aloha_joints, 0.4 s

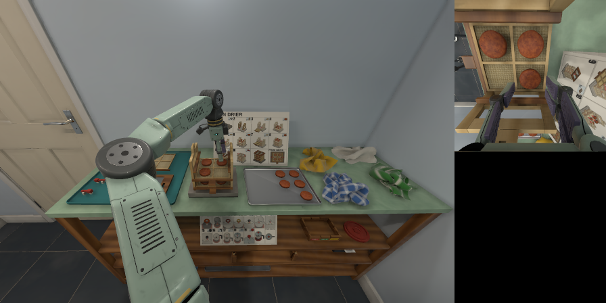R joints -42 111 90 71 64 94 -121, 823 15 152, 0 -12 -99, 100 -1 0, 57. Torso joints 612. Base. Camera 245 -2 542, 84 -2 -55, -2 -100 0
[-0.729, 1.938, 1.564, 1.242, 1.120, 1.633, -2.109, 0.48, 0.612, 0.000, 0.000, 0.000]

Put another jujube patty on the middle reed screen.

[-0.617, 2.049, 1.525, 1.045, 1.061, 1.783, -2.084, 0.48, 0.612, 0.000, 0.000, 0.000]
